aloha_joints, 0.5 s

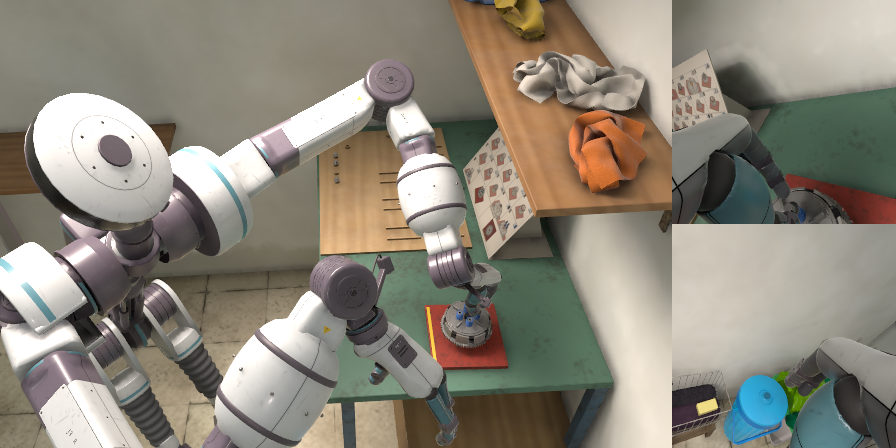R joints 108 14 -58 105 52 -114 70, 688 100 458, 0 0 -100, 100 0 0, 119, tips 21 -14 152, 30 130 154, 6 130 155. L joints -20 108 18 116 60 -83 132, 560 580 132, 0 0 -100, -8 -100 0, 6, tips 21 -40 153, 23 -78 155, 9 -54 93. Torso joints 475. Base. Camera 959 -336 1351, -50 52 -69, 75 66 -4
[-0.351, 1.888, 0.321, 2.030, 1.040, -1.449, 2.295, 0.05, 0.021, -0.040, 0.153, 0.023, -0.078, 0.155, 0.009, -0.054, 0.093, 1.888, 0.252, -1.018, 1.829, 0.901, -1.981, 1.226, 1.00, 0.021, -0.014, 0.152, 0.030, 0.130, 0.154, 0.006, 0.130, 0.155, 0.475, 0.000, 0.000, 0.000]

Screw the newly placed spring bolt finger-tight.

[-0.367, 1.895, 0.323, 2.025, 1.038, -1.438, 2.303, 0.06, 0.021, -0.039, 0.153, 0.023, -0.077, 0.155, 0.009, -0.054, 0.093, 1.887, 0.252, -1.018, 1.829, 0.901, -1.981, 1.226, 1.00, 0.021, -0.014, 0.152, 0.030, 0.130, 0.154, 0.006, 0.130, 0.155, 0.475, 0.000, 0.000, 0.000]
